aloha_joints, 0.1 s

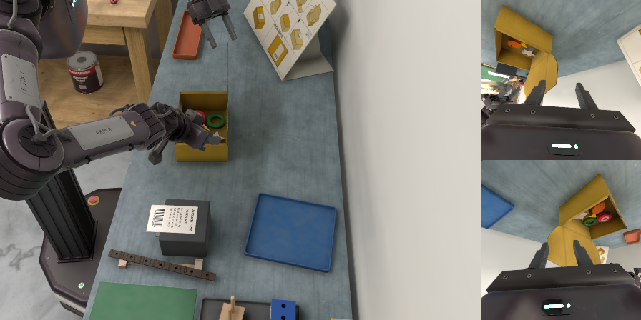R joints 64 78 -109 127 -8 -19 67, 405 -158 172, 49 48 -73, -69 72 0, 49. L joints 80 78 -115 113 -15 11 60, 466 195 200, 39 -66 -64, 86 50 0, 60. Torso joints 880. Base. Camera 405 -955 1020, 7 64 -77, 100 -8 2
[1.396, 1.353, -2.006, 1.966, -0.257, 0.191, 1.048, 0.54, 1.124, 1.359, -1.904, 2.225, -0.148, -0.335, 1.171, 0.44, 0.880, 0.000, 0.000, 0.000]

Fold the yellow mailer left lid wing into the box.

[1.413, 1.324, -1.994, 1.928, -0.293, 0.246, 1.030, 0.54, 1.161, 1.383, -1.854, 2.092, -0.178, -0.078, 1.117, 0.44, 0.880, 0.000, 0.000, 0.000]
